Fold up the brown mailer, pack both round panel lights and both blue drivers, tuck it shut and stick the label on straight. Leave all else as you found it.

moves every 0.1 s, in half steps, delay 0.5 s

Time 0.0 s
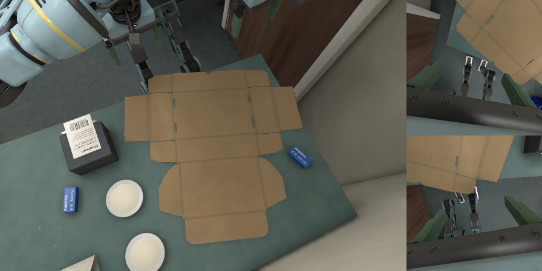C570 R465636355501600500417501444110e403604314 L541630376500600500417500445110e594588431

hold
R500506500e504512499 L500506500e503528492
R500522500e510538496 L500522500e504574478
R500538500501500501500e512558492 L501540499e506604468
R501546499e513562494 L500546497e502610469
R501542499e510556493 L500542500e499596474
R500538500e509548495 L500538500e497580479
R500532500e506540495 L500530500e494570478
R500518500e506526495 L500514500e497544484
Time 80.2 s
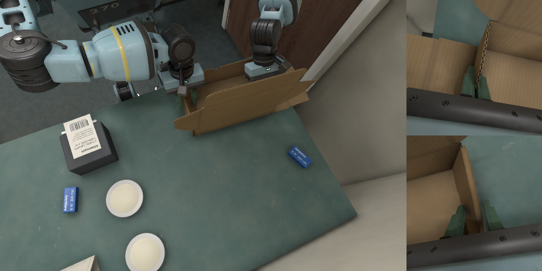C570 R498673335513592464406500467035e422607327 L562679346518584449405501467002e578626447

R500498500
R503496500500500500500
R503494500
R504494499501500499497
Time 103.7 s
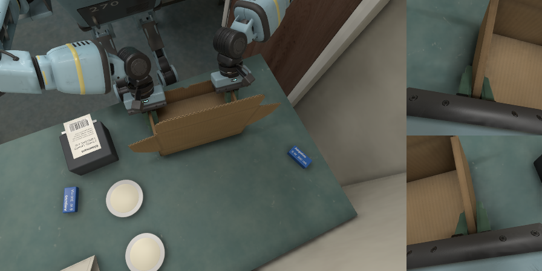C570 R472679318516585451405499468010e396605317 L534679337516587454405500468009e573621422

L500546492
L500552492
L500558492
hold
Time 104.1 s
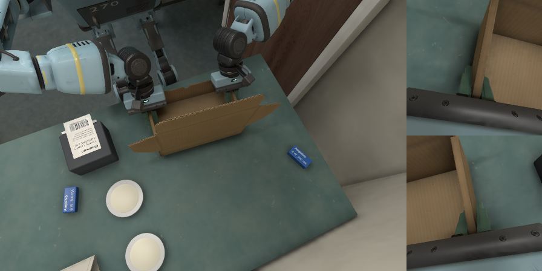C570 R472679318516585451405499468010e396605317 L534679337516587454405500468009e573622422

L499558493
R503504495501500501500 L503506495501500501500
hold
R503504495496500498497
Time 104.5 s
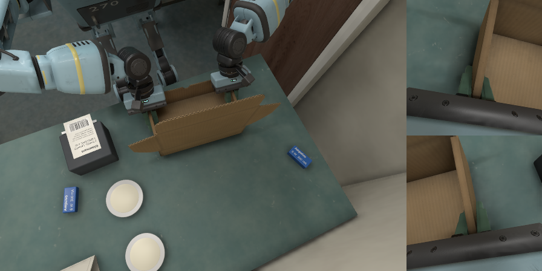C570 R472679318516585451405500468010e396605317 L534679337517587454405501468009e573622422

R500504500 L500506500496500498500
R500506500499500499500
R499506499498500504513 L499504499497500500510
R493504498492502512500 L497496497499500501508
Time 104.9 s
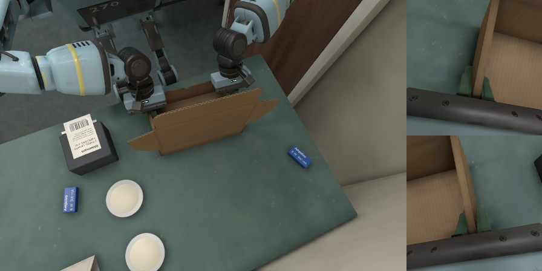C570 R473679317515586452405499468010e396604317 L535679336516588456405501468009e573621422

R492508497491502514500 L500488497505500503500
R494520500 L503476497519500507500
R497528500 L501468499531500510517
R497538500 L501464499533500510500
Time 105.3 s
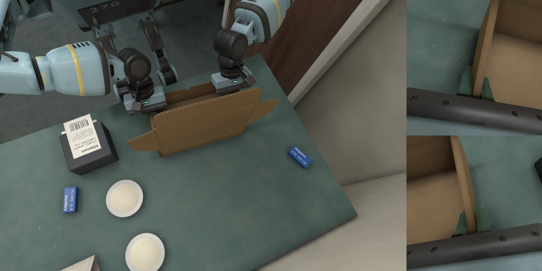C570 R472679317514586451405497468019e397604317 L535679336516588455405500468018e573621422

R497540500 L501474499526500509500
R497538500497500503500 L502488496514500504500
hold
hold
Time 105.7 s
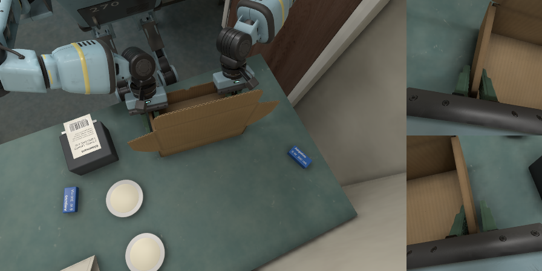C570 R472679316510585449405493469023e399604318 L535674336511594467405500468025e571618418

hold
hold
hold
R503512495496500493508 L508456500501498501500
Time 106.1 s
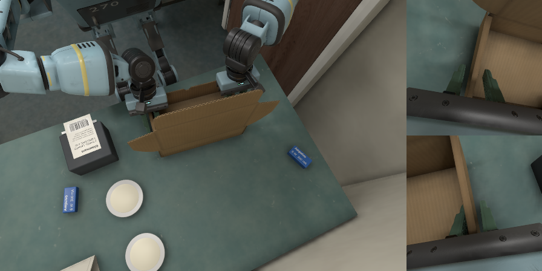C570 R472680317510587452405493468023e398604318 L534670336507598479405500468034e570615414

R507486496505502488512 L521416505501494501500
R506456492521502497500 L549420518503486503500e507464532
R502428496538500509500 L581452530507478505506e513478542
R485410492529500509500 L600486531510472508500e515498540
R466404483511498503503 L606512523510470508511e512508532
R433432464505498503500 L603526504511468506500
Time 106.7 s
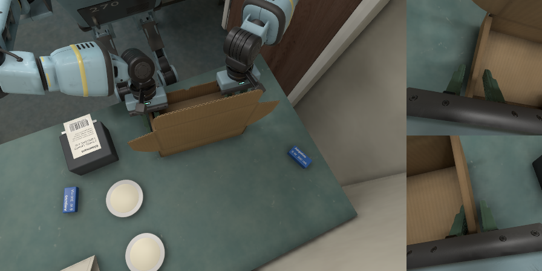C570 R472680317512588455405497468035e396605317 L536663337507598479406500467034e570612416

R408462451508496503510 L599528484511466506507
R400486445508496503500e399506502 L588530464511468506500
R404494447508496503513e409510506 L582528451510470505510
R416500436512496505500e430516506 L564524451508474503500
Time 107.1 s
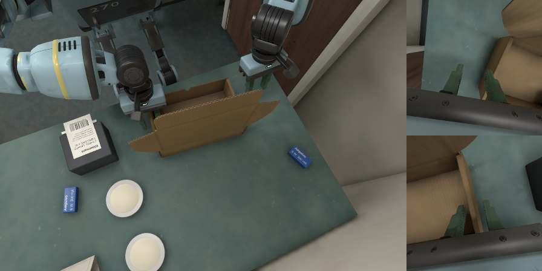C570 R469661315509596474405500468038e388598318 L557656343505599487414498448047e573610425

R427506415517494507520e455520503 L548522457505480503500
R459520403518492508500 L527512470503488500500
R496534399518492508536
R517540415514494506500 L502502496
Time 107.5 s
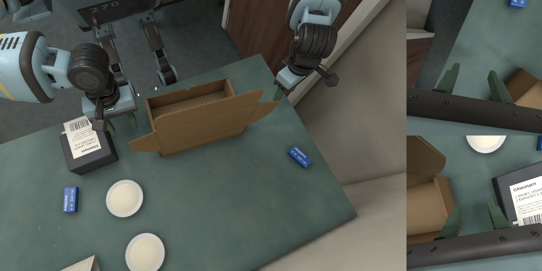C570 R448655304507598480406500465061e367598318 L577661336502600496429498429064e570613416

R522542440510496505500
R515532465
hold
R501502499499498501500
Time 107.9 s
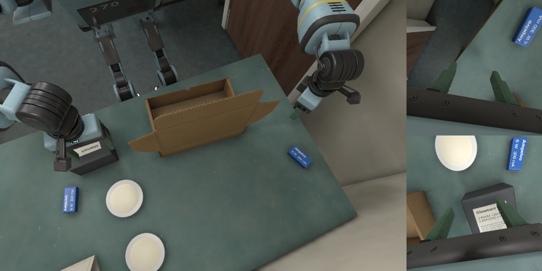C570 R438658286503600493408500461087e366604317 L583664331500600499437499422064e565614406

hold
hold
hold
hold
